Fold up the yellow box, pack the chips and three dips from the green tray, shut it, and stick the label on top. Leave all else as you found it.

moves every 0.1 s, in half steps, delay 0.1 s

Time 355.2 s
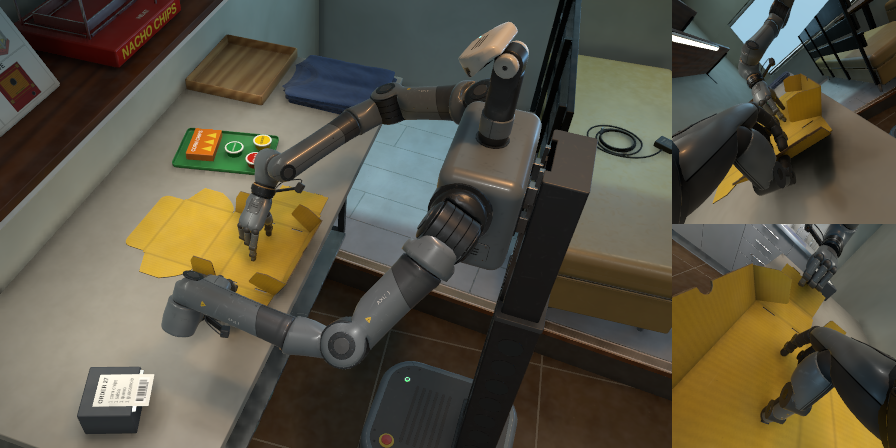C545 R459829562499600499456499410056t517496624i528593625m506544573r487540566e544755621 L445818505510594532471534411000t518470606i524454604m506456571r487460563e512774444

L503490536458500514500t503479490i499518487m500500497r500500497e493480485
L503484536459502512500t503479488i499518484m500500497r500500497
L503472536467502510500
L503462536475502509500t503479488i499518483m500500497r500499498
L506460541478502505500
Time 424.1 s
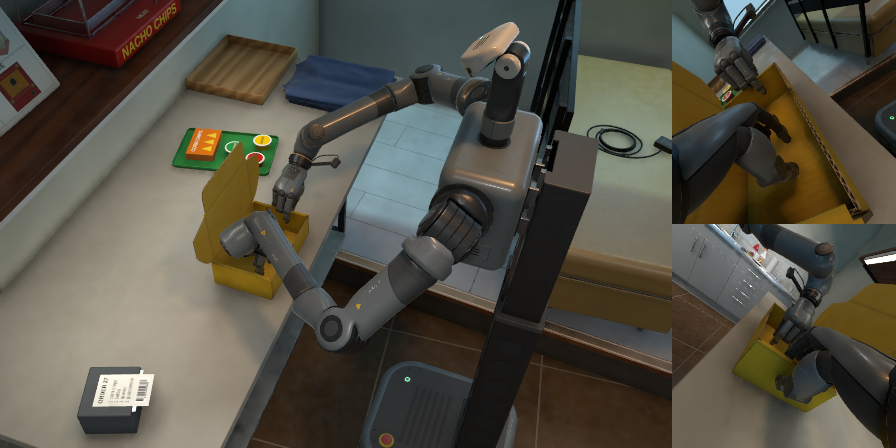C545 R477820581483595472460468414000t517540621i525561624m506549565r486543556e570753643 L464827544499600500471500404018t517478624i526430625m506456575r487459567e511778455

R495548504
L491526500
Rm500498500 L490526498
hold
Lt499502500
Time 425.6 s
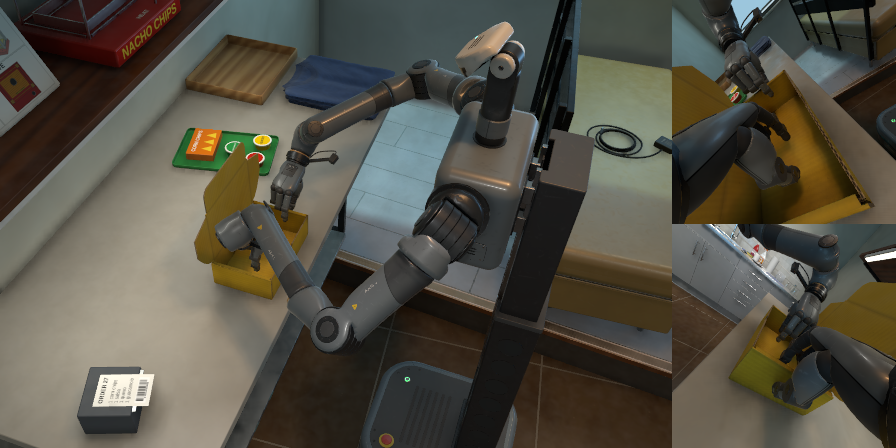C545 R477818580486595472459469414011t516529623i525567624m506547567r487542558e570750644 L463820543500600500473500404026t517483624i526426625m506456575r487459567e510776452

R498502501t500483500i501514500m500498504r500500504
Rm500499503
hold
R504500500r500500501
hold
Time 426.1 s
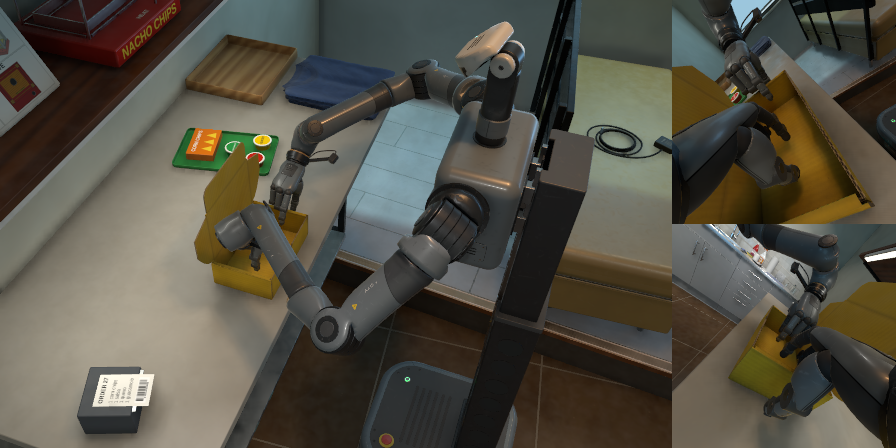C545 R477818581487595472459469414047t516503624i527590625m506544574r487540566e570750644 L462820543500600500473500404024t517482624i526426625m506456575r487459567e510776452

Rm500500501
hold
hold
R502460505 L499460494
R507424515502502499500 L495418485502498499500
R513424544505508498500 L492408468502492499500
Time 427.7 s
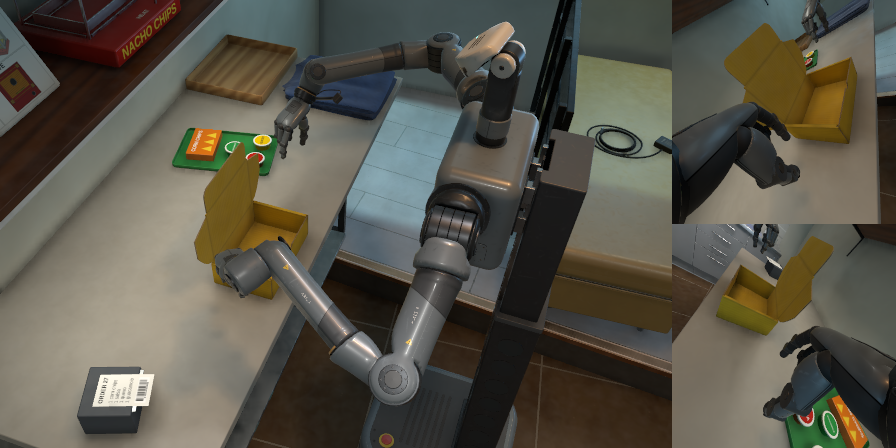C545 R479802632495600492433491426048t516502624i528590625m506544575r487540567e579734651 L455794501493599512540514409024t517482624i526426625m506456575r487459567e538769419

R474558578510514493500
R484542547507508497500
R493518519
L500500500500500500500
hold
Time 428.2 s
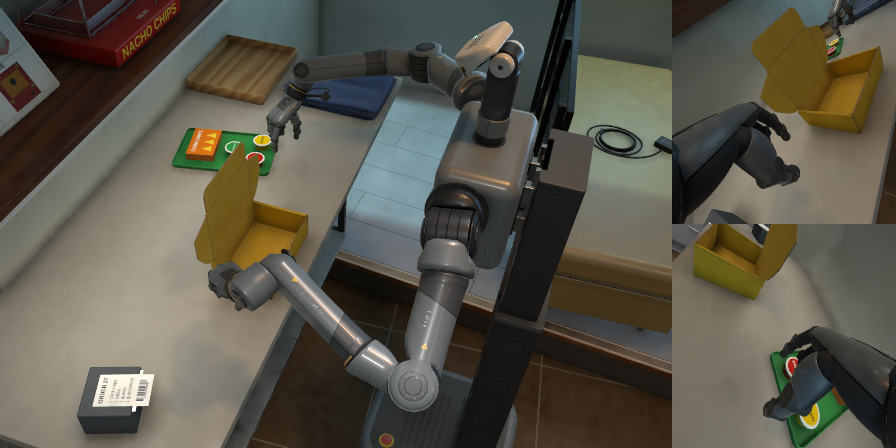C545 R472812652500600500425500434048t516502624i528590625m506544575r487540567e570739647 L452793490490599514555517419024t517482624i526426625m506456575r487459567e544769417

hold
hold
B505500502
B517500508
L498502501 B531500515
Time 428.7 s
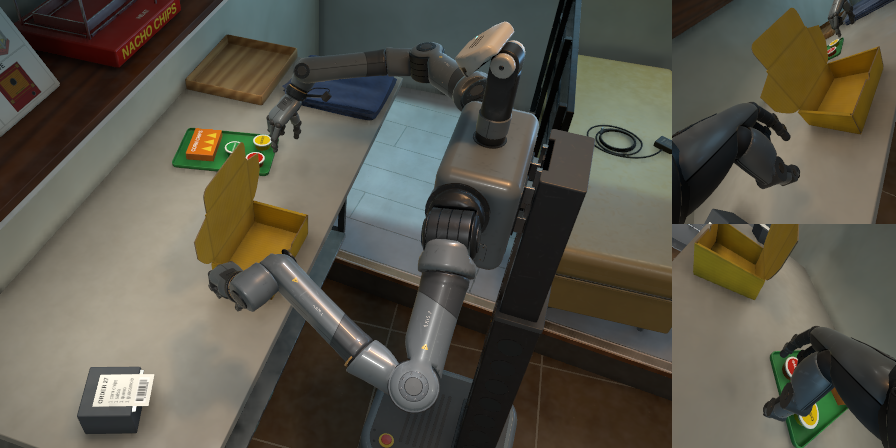C545 R472812652500600500425500434048t516502624i528590625m506544575r487540567e569739647 L452792490490598514556518419024t517482624i526426625m506456575r487459567e543769417

R491506500 B539501520
B537501519
B525500512
hold
hold
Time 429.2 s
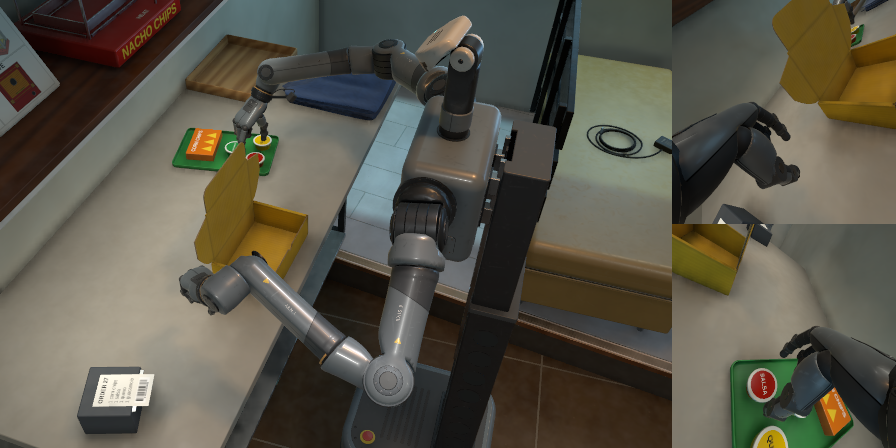C545 R446813650501600500429501430048t516502624i528590625m506544575r487540567e546739651 L436794487490599514560517422024t517482624i526426625m506456575r487459567e534769420

hold
hold
hold
hold
hold
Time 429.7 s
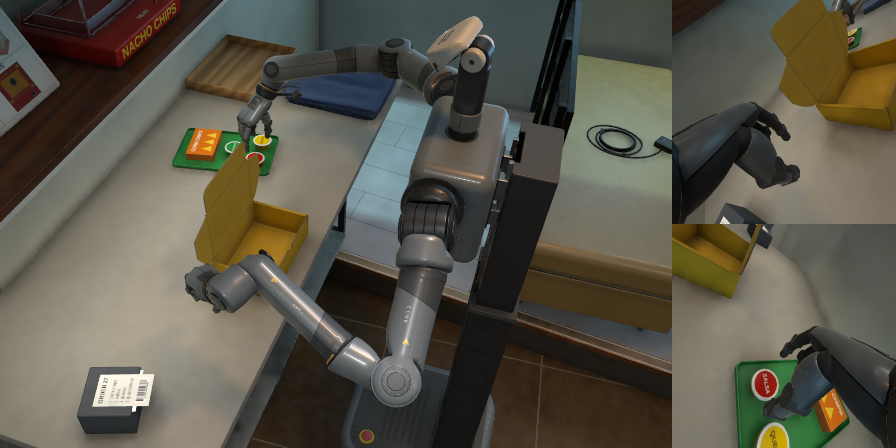C545 R450811650499600500429500430048t516502624i528590625m506544575r487540567e547739651 L440792487489598514560518422024t517482624i526426625m506456575r487459567e534769420

hold
hold
hold
R504530498
R504564500
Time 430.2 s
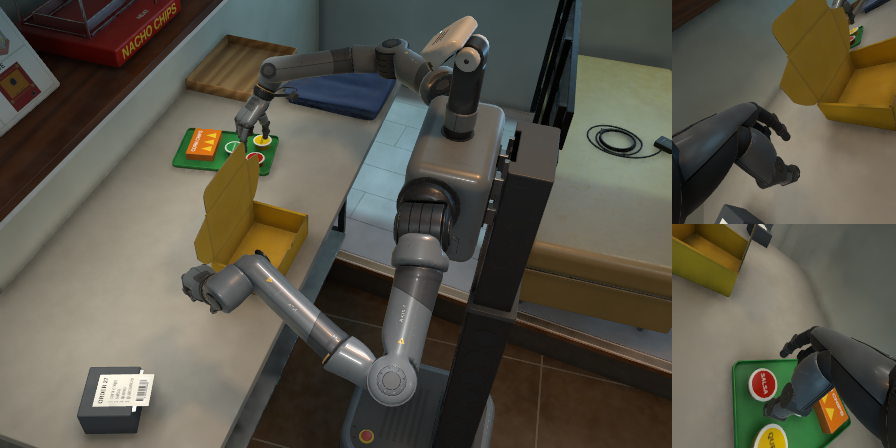C545 R449811650500600500429500430048t516502624i528590625m506544575r487540567e547739651 L439792487489598514560518422024t517482624i526426625m506456575r487459567e533769420

R504570500
R503554501
R504528500
R502510499
hold
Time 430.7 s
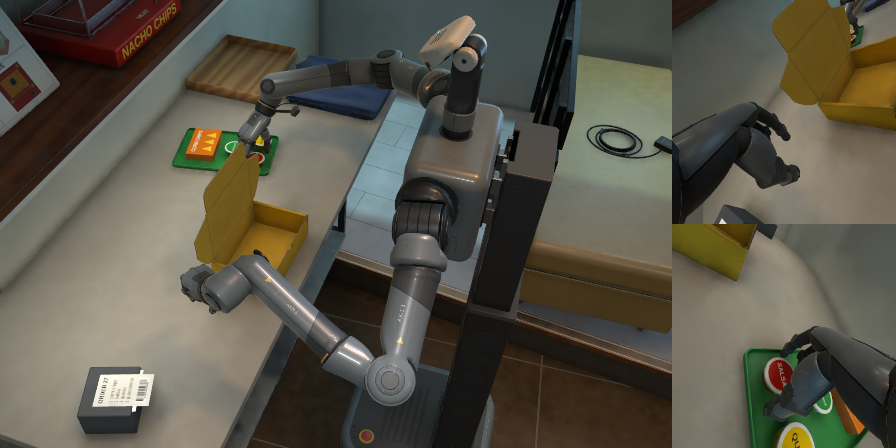C545 R450825650500600500429500430048t516502624i528590625m506544575r487540567e545746648 L438793488489598514560517422024t517482624i526426625m506456575r487459567e533769420

hold
Rt501501500i500498500
Rt501503500i500496500
R502498499
Rt500504500i500496500
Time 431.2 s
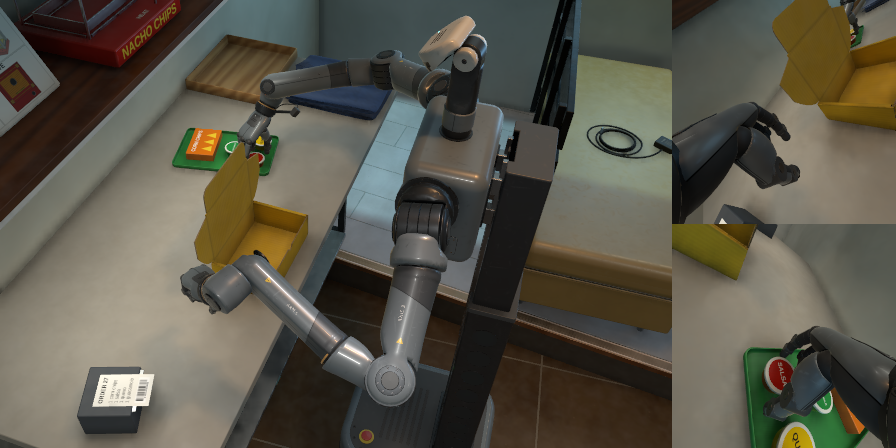C545 R450825650500600500429500430046t517503624i527588625m506544575r487540567e545746648 L438793488489598514560517422024t517482624i526426625m506456575r487459567e533769420

Ri500495500
Rt500503500
Rt500503500i500495500
Ri500495500
Rt500502500i500495500
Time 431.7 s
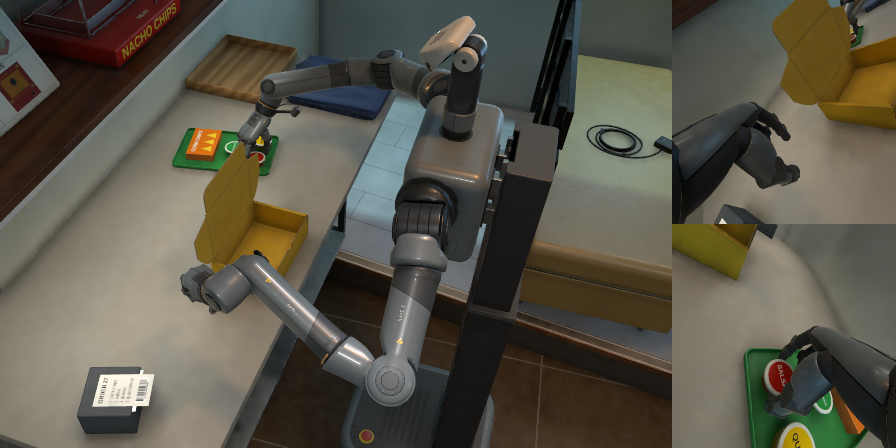C545 R450825650500600500429500430039t517507624i527583625m506544575r487540567e545746648 L438793487489598514560517422024t517482624i526426625m506456575r487459567e533769420

Rt500502500i500495500
Rt499500500i500498500
Rt500504500i500495499m500500498r500500498
Rt500507500i499493499m500500497r500500497
hold
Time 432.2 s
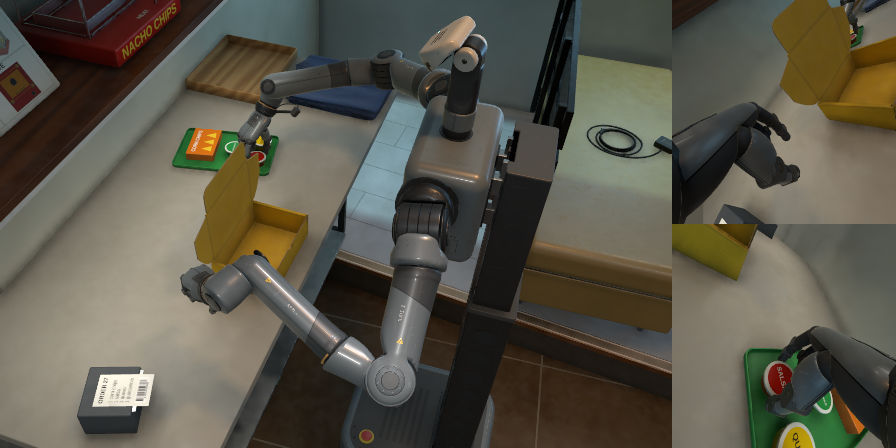C545 R450825650500600500429500430036t517508624i526577625m506544574r487540566e545746648 L438793487489598514560517422024t517482624i526426625m506456575r487459567e533769420

Rt501509499i499493499m500500497r500500497
Rm500500497r500500497
Rm500500497
R500494500i499492499m500500497r500500497
R500470500
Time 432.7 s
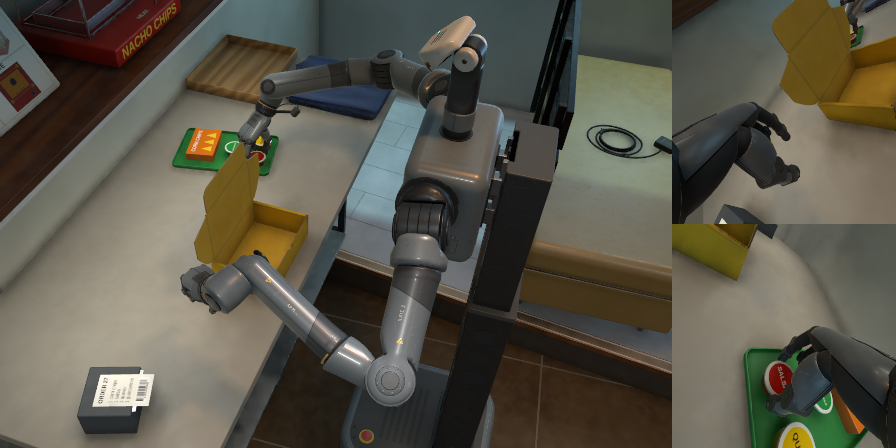C545 R450825650500600500429500430035t516510623i526577625m506544569r487540561e545746648 L438793487489598514560517422024t517482624i526426625m506456575r487459567e533769420

R500438500m500500497r500500497
R502414499500496500500e519454518
R507404492500492500500t502508500m500500497r500501498e517450519
R522420475500490500500e533456520
R539444456500490500500e547462522
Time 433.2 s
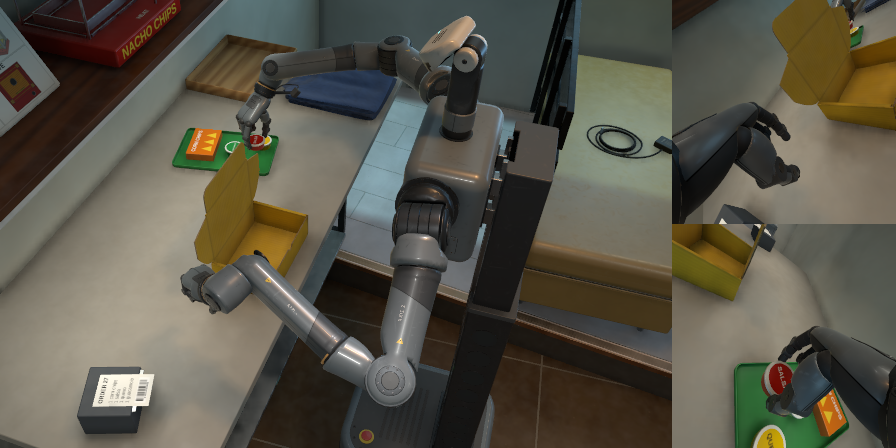C545 R451807649499600500431500427035t517510623i526577625m506544565r487541558e549737652 L438793487489598514560517422024t517482624i526426625m506456575r487459567e533769420

R560470433500488500500m500501498r500501499e561466523
R574488416499488498500e566466520
R583498407497488499500
R582500406497488499500
R577500404499488498500
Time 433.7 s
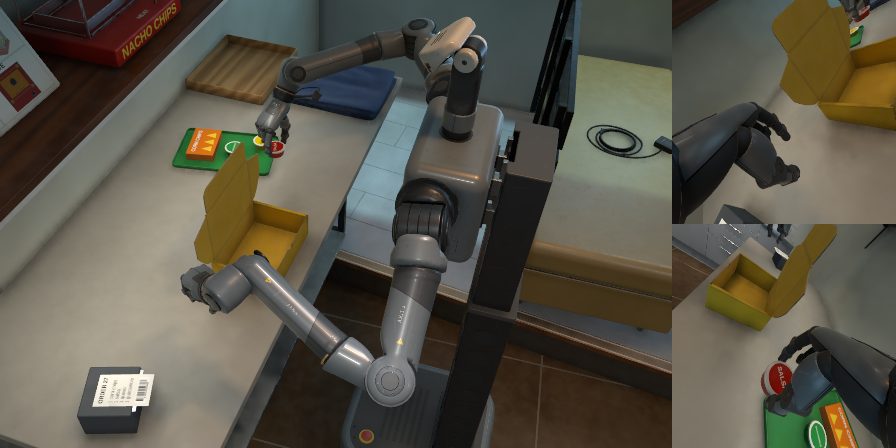C545 R469801629499600500439500421035t517510623i526577625m506545563r486542557e564728657 L438793488489598514560517422024t517482624i526426625m506456575r487459567e533770420

R569502401500488500500
R550502396498488501500
R528502391497488499500
R499502386499488498500e454520496
R479502380499488498500e430530490
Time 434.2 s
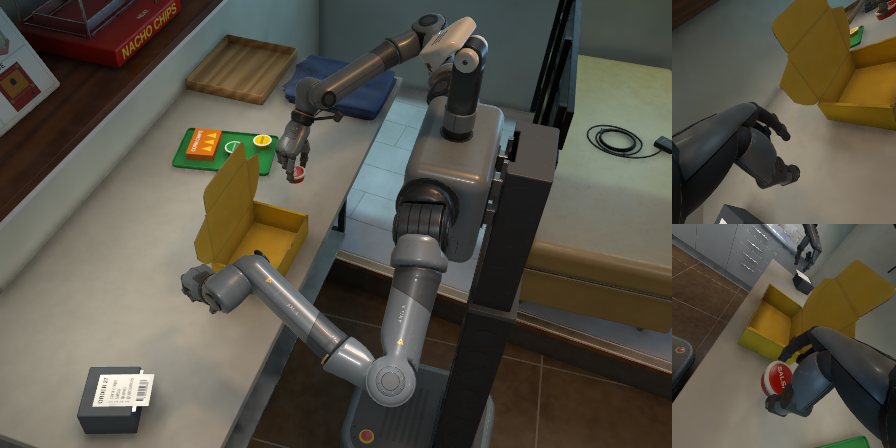C545 R482801605499600500447500415035t517510623i526577625m506545563r486542557e571725658 L438792488489598514560517422024t517482624i526426625m506456575r487459567e533770420

R471502377500488500500
R471502377498488501500
R473502378498488501500
R472502379500488500500
R472502379500488500500
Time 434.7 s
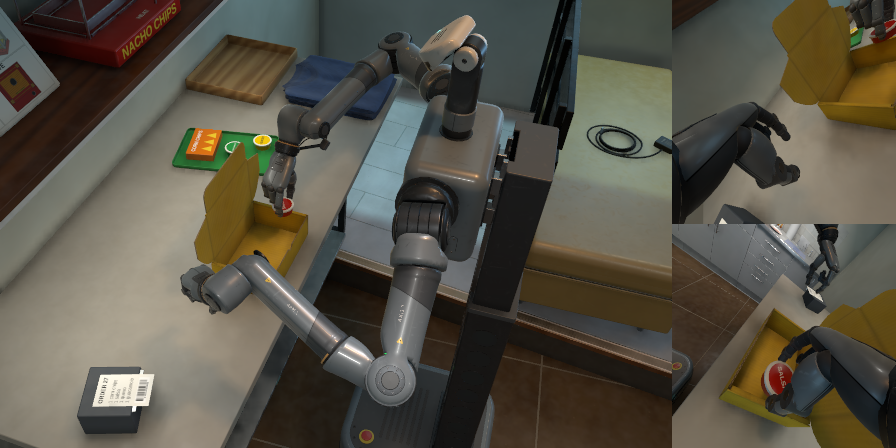C545 R475802569500600500458500409035t517510623i526577625m506545563r486542557e550735653 L438793487489598514560517422024t517482624i526426625m506456575r487459567e534769420

R471504382499490503500e415528442
R478518402499492503500
R485536428498494501500
R492560462500496500500
R498578490
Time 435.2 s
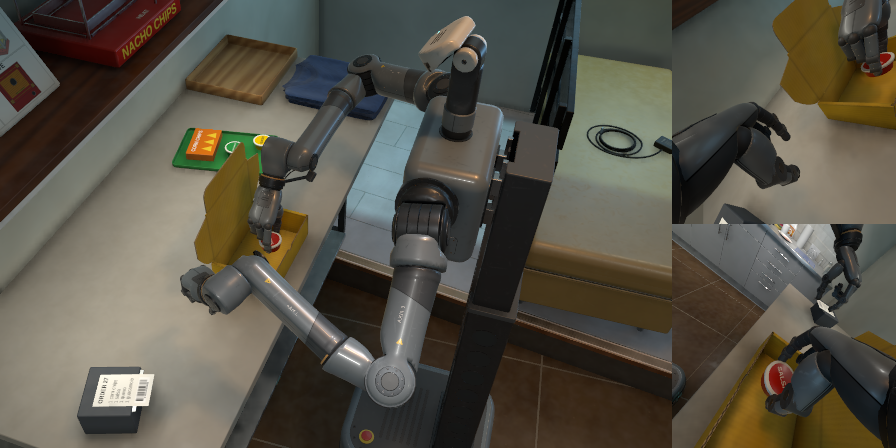C545 R469807543500600500466500406035t517510623i526577625m506545563r486542557e530744638 L438793487489598514560517422024t517482624i526426625m506456575r487459567e534769420

R502576504
R502562504
R499544503
R500534500
R500518500
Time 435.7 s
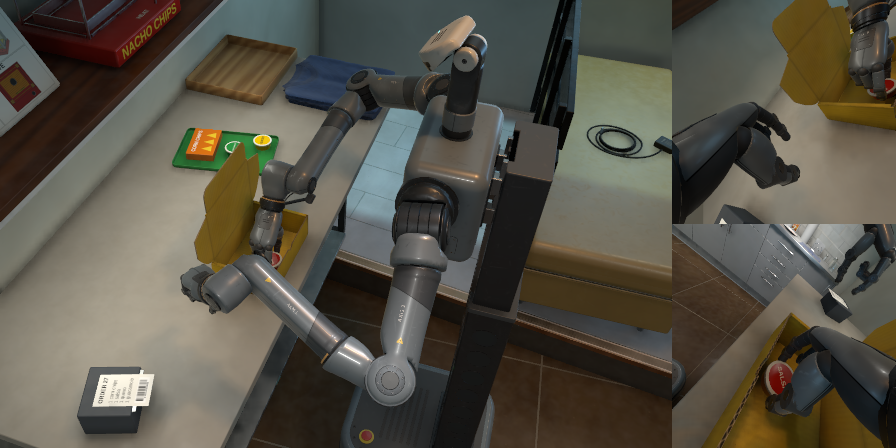C545 R469824543500600500466500406035t517510623i526577625m506545563r486542557e529753634 L438793488489598514560517422024t517482624i526426625m506456575r487459567e533769420

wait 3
Rt500504500i499496500
Rt500499500i500499500
Ri500501500
Rt500498500i500502500
Rt500498500i500502500
Rt500497500i500503500
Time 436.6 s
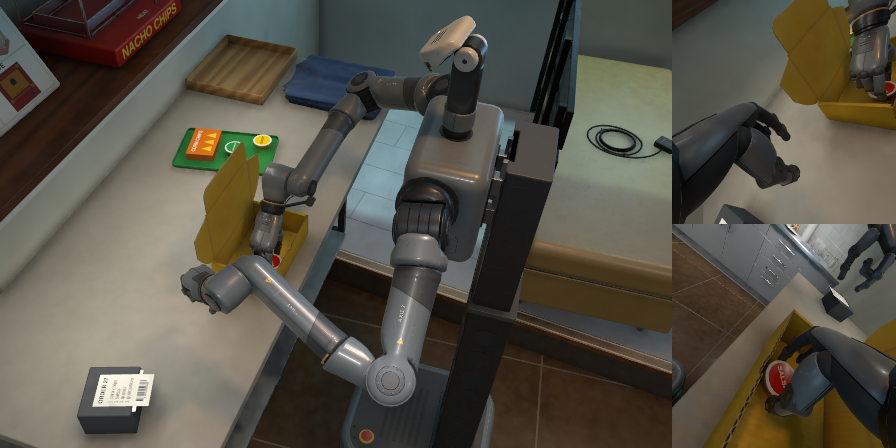C545 R469826543500600500466500406039t517507623i527580625m506545563r486542557e530754634 L438793487489598514560517422024t517482624i526426625m506456575r487459567e534769420

Rt500495500i501508500m500499504r500499504
Rt500498500m500500506r500499505
Rm500500506r500500506
Rm500500506r500499506
Rm500499505
Rm500499504r500499503
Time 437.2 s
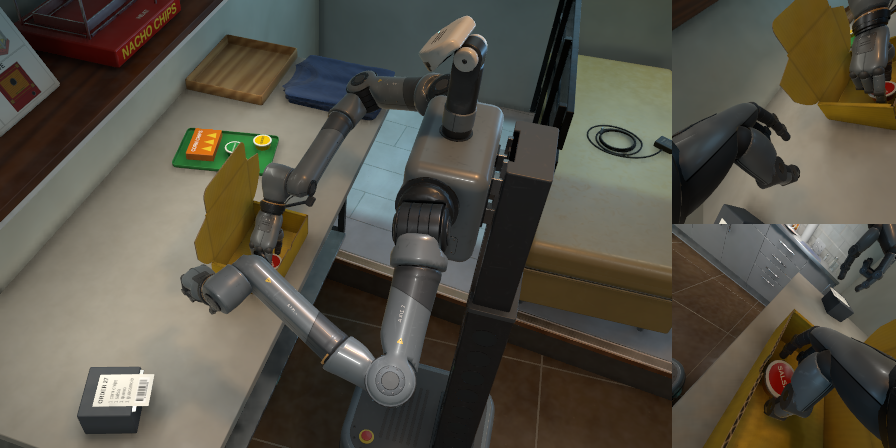C545 R469826543500600500466500406045t517504623i527587625m506545570r487541563e530754634 L438793487489598514560517422024t517482624i526426625m506456575r487459567e534769420

Rm500499503
Rm500500502r500500501
hold
R500484500t500498500i500502500
R500456500
R502428505i500502500
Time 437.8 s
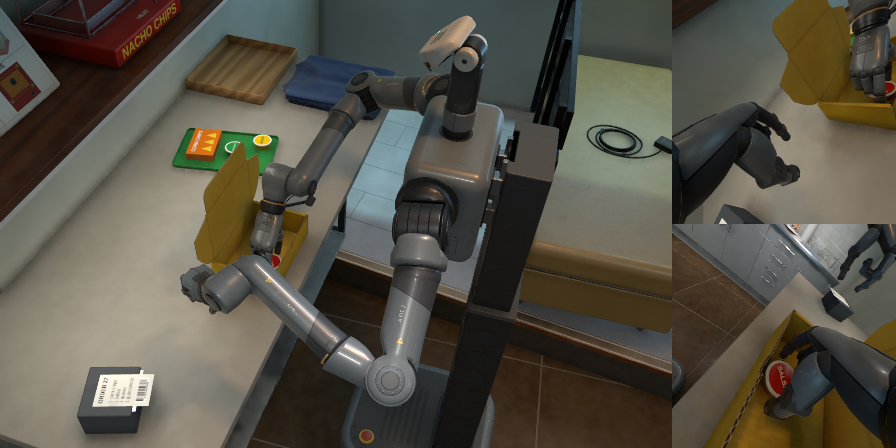C545 R469824543500600500466500406045t517504623i527588625m506544575r487540566e530754634 L438793487489598514560517422024t517482624i526426625m506456575r487459567e534769420

R506408513e503448527
R510412533501502502500e516444536
R516432559502504504500
R522458587502506504500
R529482612504506505500
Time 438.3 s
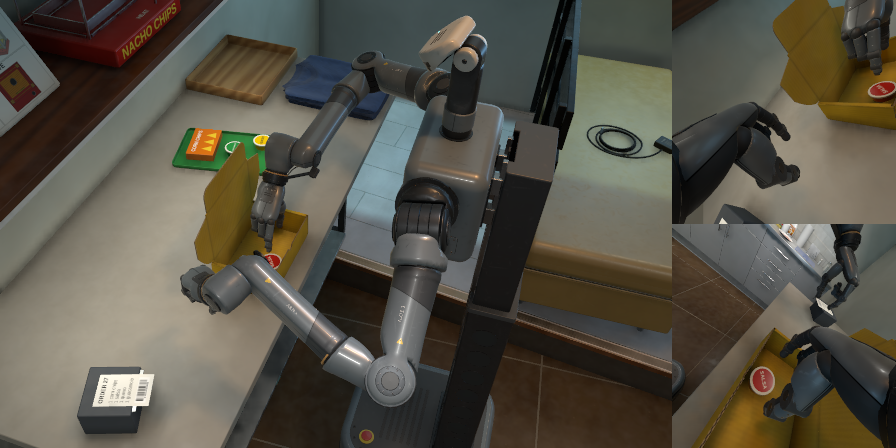C545 R471804550498600501464500407047t517503623i527590625m506544575r487540566e534742642 L438793487489598514560517422024t517482624i526426625m506456575r487459567e534769420

R530494625505508506500
R531498627505510506500
R532498624505510506500
R530498625505508506500e594444528
R525498623505508506500
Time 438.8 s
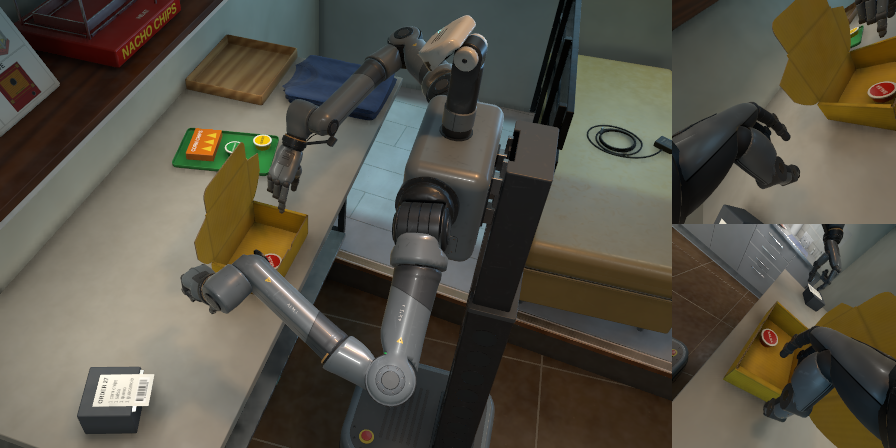C545 R478801582492600505457501410048t517503623i527590625m506544575r487540566e559731656 L438793488489598514560517422024t517482624i526426625m506456575r487459567e534769420

R518498622506508508500
R500498616506510508500
R473498611505510506500
R448498603505510506500
R425500596505508506500
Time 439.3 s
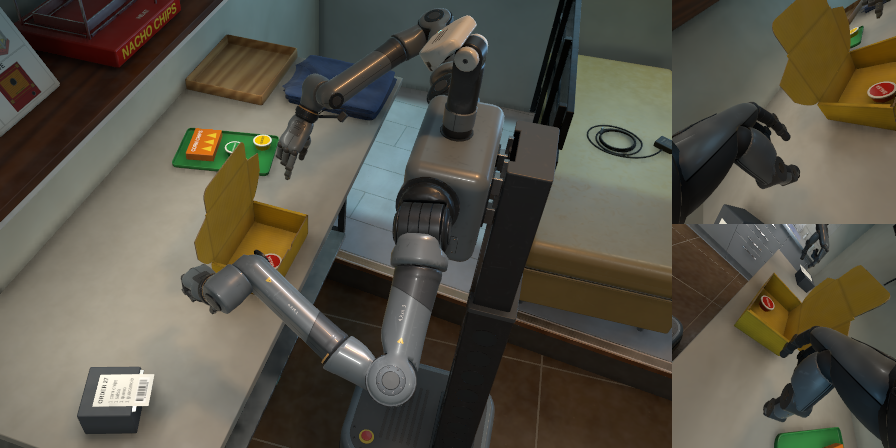C545 R480801614485598510450501414048t517503623i527590625m506544575r487540566e575721658 L438792488489598514560518422024t517482624i526426625m506456575r487459567e534769420

R412500592506508508500
R410500591506510508500e447524495 Le500502500
R414502592506510508500
R417504588506510508500
R419516583506508508500
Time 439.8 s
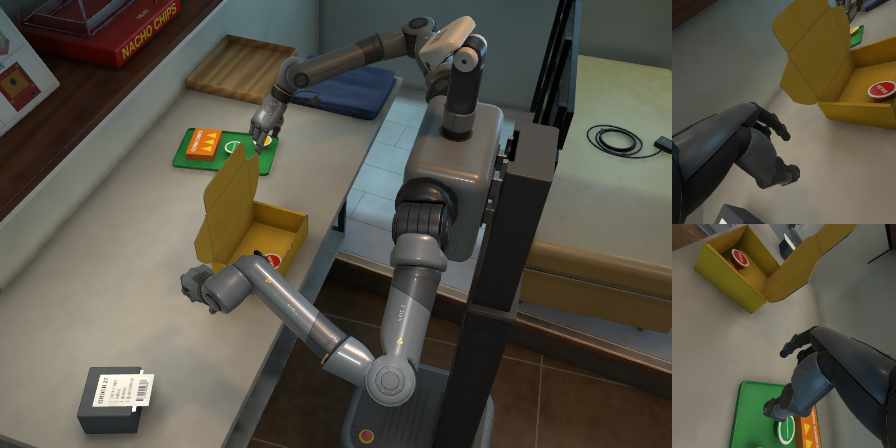C545 R457801640479597516443501418048t517503623i527590625m506544575r487540566e564728657 L438793487489598514560517422024t517482624i526426625m506456575r487459567e534769420

R424530578506508508500
R428542574505508506500
R430548573505508506500
R448540554505506506500
R476520524
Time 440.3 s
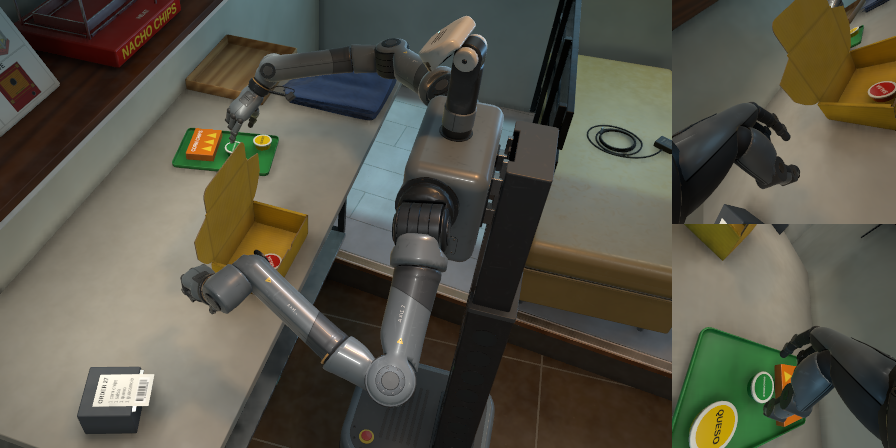C545 R437809661475595520437500422048t517503623i527590625m506544575r487540566e544740649 L438793488489598514560517422024t517482624i526426625m506456575r487459567e534769420

hold
hold
hold
hold
R496530495e490508492
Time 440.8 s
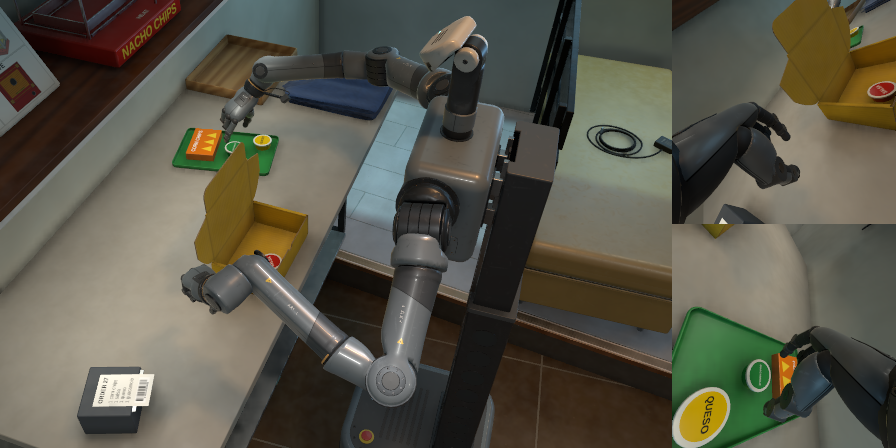C545 R434812664473594522436500423048t517503623i527590625m506544575r487540566e540742647 L438793487489598514560517422024t517482624i526426625m506456575r487459567e534769420

R496558491e484520483
R499564492
R501552497
R502530499
hold
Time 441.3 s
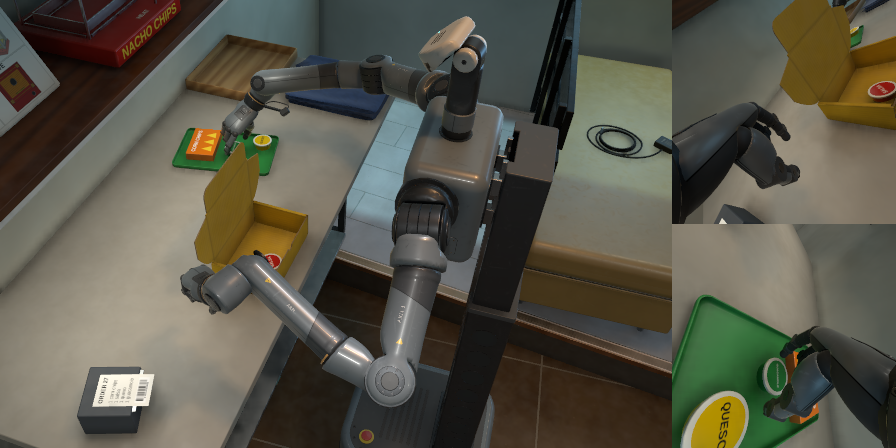C545 R433824663473594522436500423048t517503623i527590625m506544575r487540566e537747643 L438793487489598514560517422024t517482624i526426625m506456575r487459567e533770420

R500500500
hold
hold
hold
hold
R501498502
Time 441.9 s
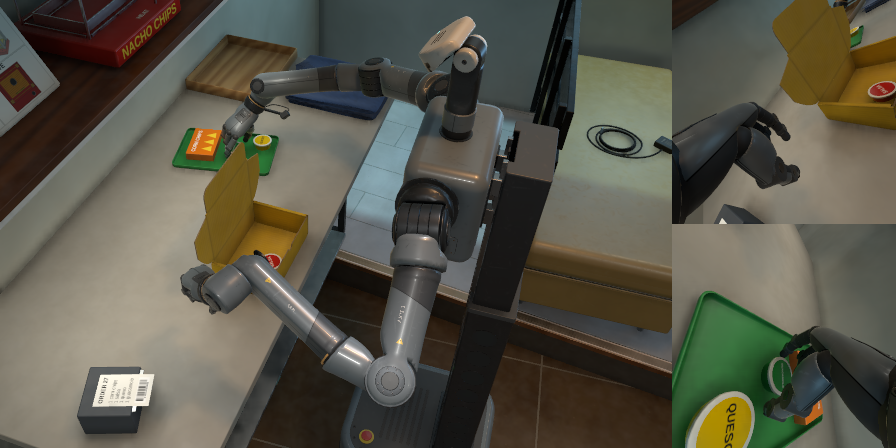C545 R433825663473594522436500423048t517503623i527590625m506544575r487540566e536748642 L438793487489598514560517422024t517482624i526426625m506456575r487459567e533770420

hold
R500498500
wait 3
Rt500505500i499495500
hold
Rt500505500
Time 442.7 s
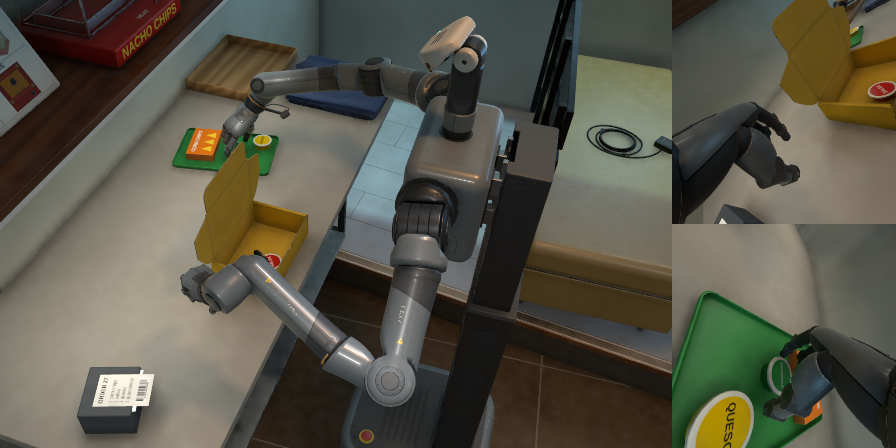C545 R433825663473594522436500423046t517503623i527589625m506544575r487540566e536748642 L438793487489598514560517422024t517482624i526426625m506456575r487459567e533770420

Rt500504500i499495500
Rt500504500
Ri500495500
Rt500503500i500495500
Rt500503500i500499500
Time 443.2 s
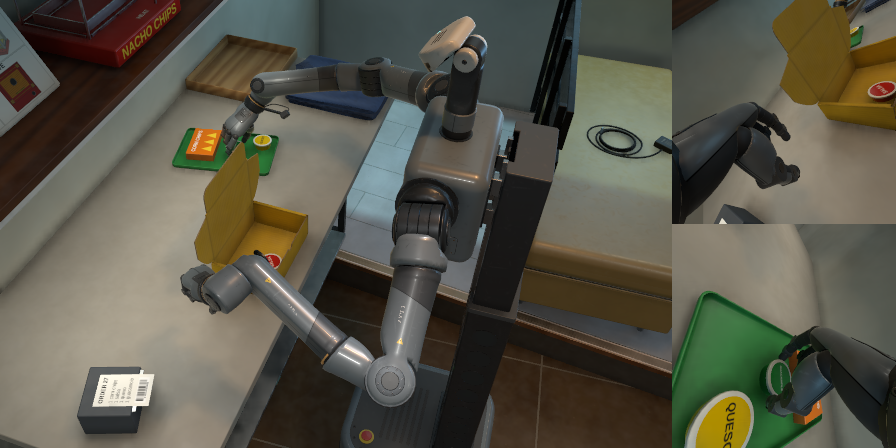C545 R433825663473594522436500423036t517510623i527581625m506544575r487540566e536748642 L438793487489598514560517422024t517482624i526426625m506456575r487459567e533770420

Rt500502500i500498500
Rt501506500i500494499m500500497r500500498
Rt501506500i500492499r500500497
Rt500508500i499491499m500500497
Rm500500497r500500497
Rt501509499m500500497r500500497
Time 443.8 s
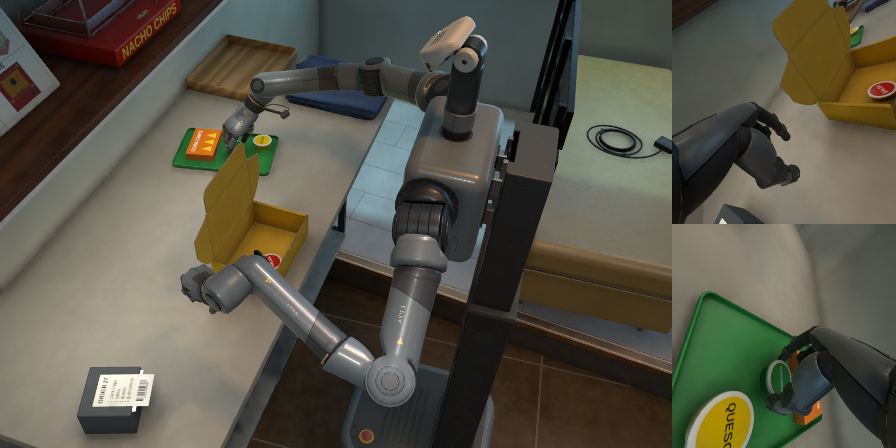C545 R433825663473594522436500423034t516511624i526579625m506544572r487540564e536748642 L438793487489598514560517422024t517482624i526426625m506456575r487459567e533770420

Rm500500497
R500482500m500500497r500500497
R500452500
R502422499498498501500i500493499m500500497r500501497
R505406498498496501500t500506500i499494499m500500497
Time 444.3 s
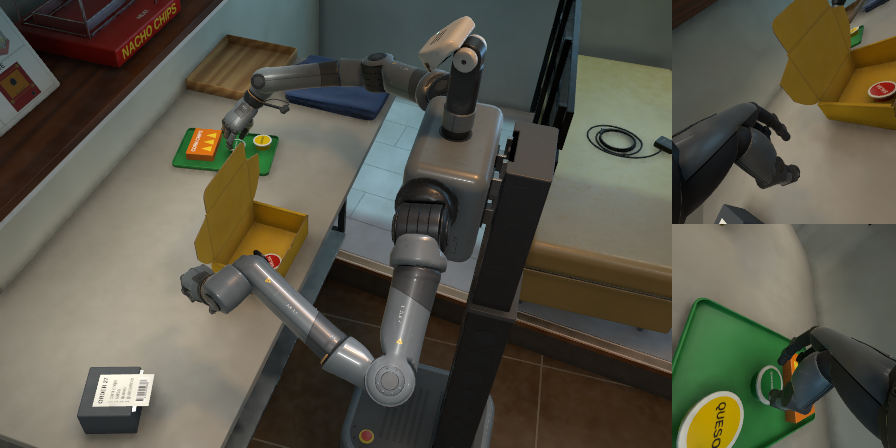C545 R433818663473594522436500423023t517519623i526572624m506544567r487540559e538746644 L438793488489598514560517422024t517482624i526426625m506456575r487459567e533770420

R514412487500494500500t499499501i500500501m500500508r500500508e533450529
R515450484t500502501i500499501
Rt500502501i500498501m500500508
R501504497t500504500r500500502
Rt500505500i500496500
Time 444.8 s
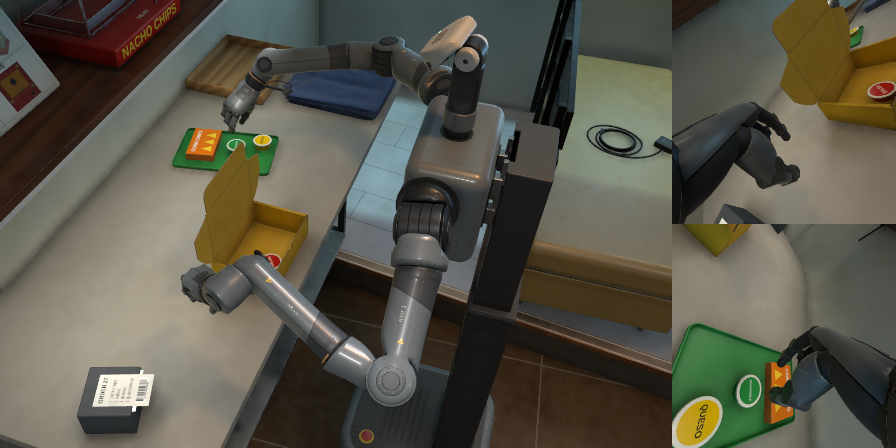C545 R436804661473594521438500421018t517522624i526569625m506544574r487541566e544737650 L438793487489598514560518422024t517482624i526426625m506456575r487459567e534769420

R500500500500498500500t500505500i500496500
Rt500505500i500496500
Rt500504500i500496500
Rt500504500i500495500
Rt500504500i500495500
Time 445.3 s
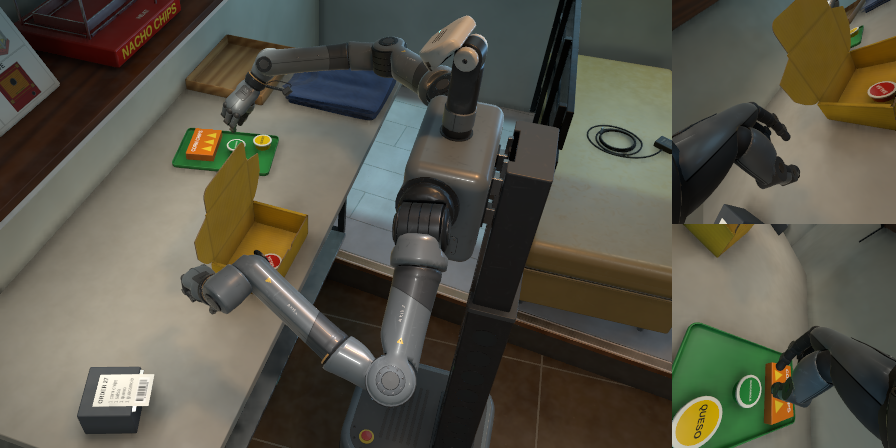C545 R436804660472594521439500421008t517529624i525563625m506544575r487540567e544737650 L438793487489598514560517422024t517482624i526426625m506456575r487459567e534769420

Rt500505500i500495500
Rt500505500i500495500
Rt500505500i500495500
Rt500505500i500495500
Rt500503500i500496500
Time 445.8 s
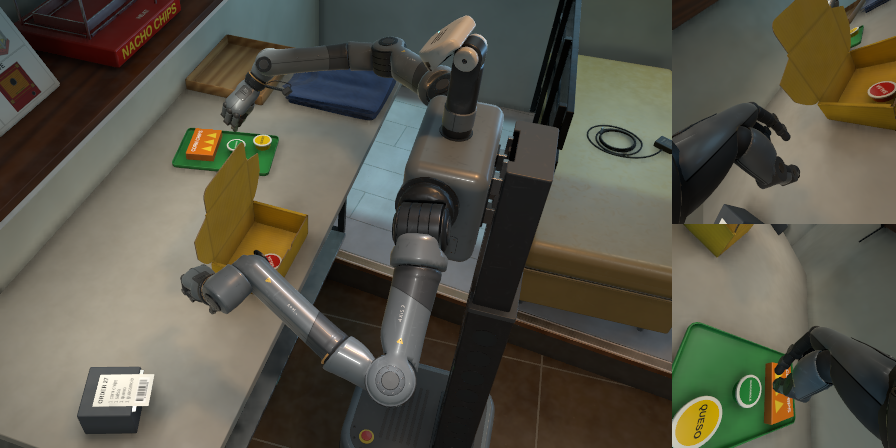C545 R436804661472594521439500421000t517536624i524555625m506544575r487540567e544737650 L438793487489598514560517422024t517482624i526426625m506456575r487459567e534769420

R499502503t500493500i501508500
R498506505t500487500i502515500
R499510507500502500500t500482500i502520500
R498512505t500481500i502519500
R498512505500502500500t500481500i502518500
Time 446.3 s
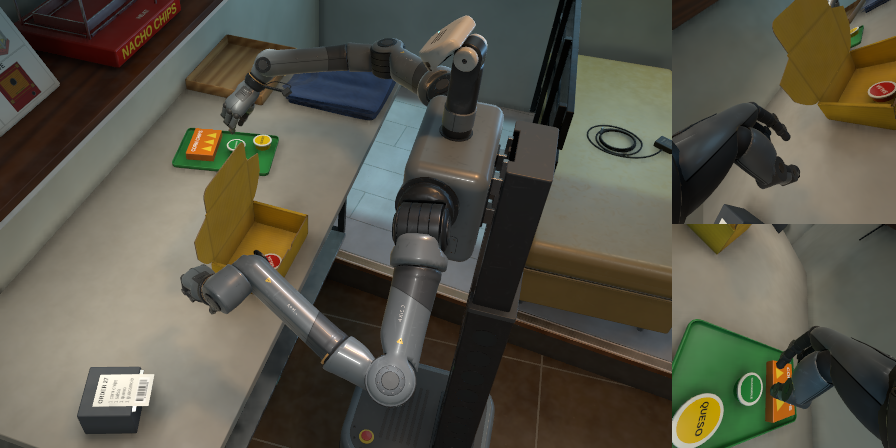C545 R435806662473594521438500421017t517523624i526570625m506544575r487540567e544738649 L438793487489598514560517422024t517482624i526426625m506456575r487459567e534769420

R497510508t500482500i502517500
R497510508500502500500
R497510508
R497510508500502500500
R497510508
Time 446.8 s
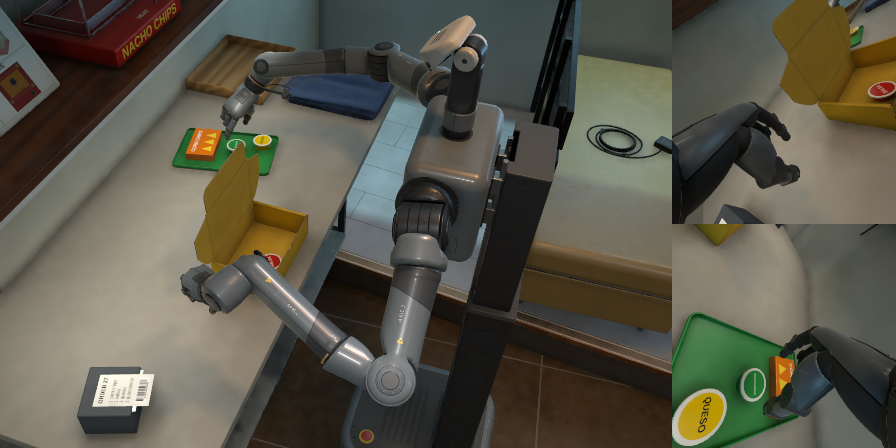C545 R434809664473594522437500422047t517503624i527589625m506544575r487540567e542740648 L438793487489598514560517422024t517482624i526426625m506456575r487459567e534769420

R498510505500502500500
R499510507
R499510507500502500500
R497512508
R498508505
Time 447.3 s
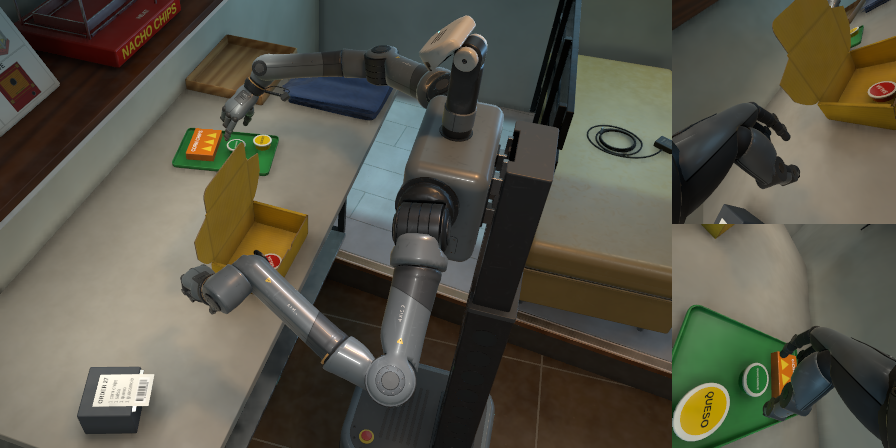C545 R434811666474594522436500423048t517502624i527589625m506544575r487540567e540742647 L438793487489598514560517422024t517482624i526426625m506456575r487459567e534769420

hold
hold
hold
hold
R500530500
R502558499
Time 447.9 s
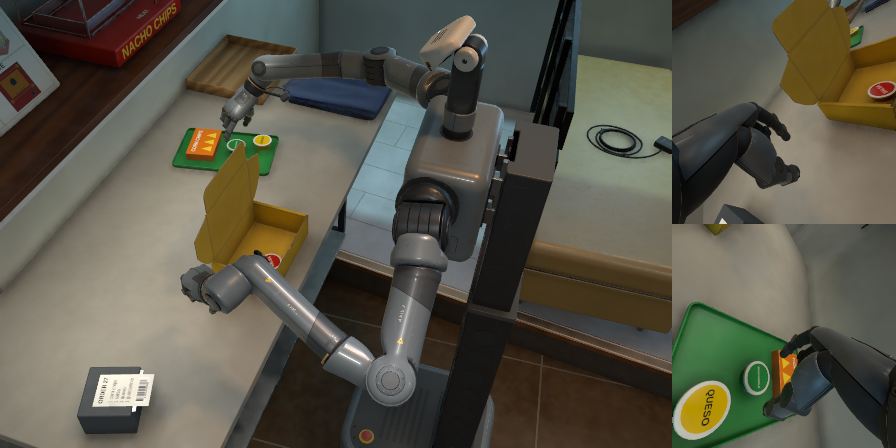C545 R434812666473594522436500423048t517502624i527589625m506544575r487540567e539742646 L438793487489598514560517422024t517482624i526426625m506456575r487459567e534769420

R502566499
R500552500
R500530500
R500510500
hold
